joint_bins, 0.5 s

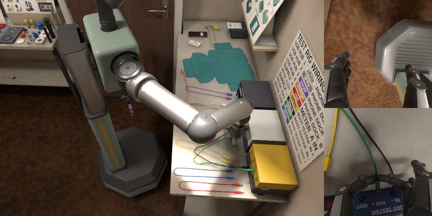R joints 100 71 -121 98 -60 3 49, 493 -441 841, 10 10 -99, 38 91 13, 0, tips 0 -11 128, 23 82 143, 0 6 131, -23 82 143. L joints 29 41 -128 90 -3 -41 -151, 97 254 470, 0 0 -100, 0 -100 0, 126, tips 0 76 145, 23 -74 147, 0 -74 147, -23 -74 147. Torso joints 730. Base. Camera -42 -901 1891, 21 58 -79, 93 -36 -2

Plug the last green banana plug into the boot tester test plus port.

131 119 120 114 134 136 124 0 128 128 128 128 128 128 128 128 128 128 128 128 128 127 128 127 128 128 128 255 128 128 128 128 128 128 128 128 128 128 128 128 129 128 128 128
